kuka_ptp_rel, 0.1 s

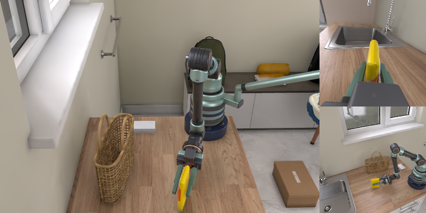R joints -22 53 140 -87 -1, 406 162 66, 89 36 -28, 37 -93 1, 31. Camera 1074 596 881, -66 -52 -54, -62 79 0

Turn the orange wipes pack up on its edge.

PTP_REL {A1 -0.09, A2 -4.92, A3 1.26, A4 7.44, A5 -0.02}
GRIP(36.0)
